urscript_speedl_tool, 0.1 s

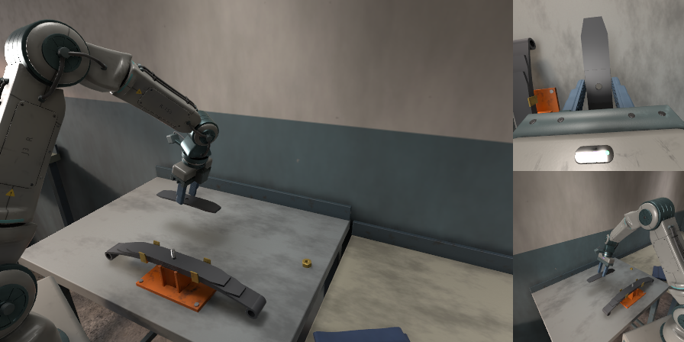R -213 437 823, -31 93 19, 51 -1 86, 42. Base. Camera 575, -1 41 91, 100 3 0

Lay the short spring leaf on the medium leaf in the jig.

speedl(in_tool([-0.099, -0.189, -0.060, 0.00, 0.00, 0.00]), a=5)
rq_move(181)
set_base([0.000, 0.000, 0.00])
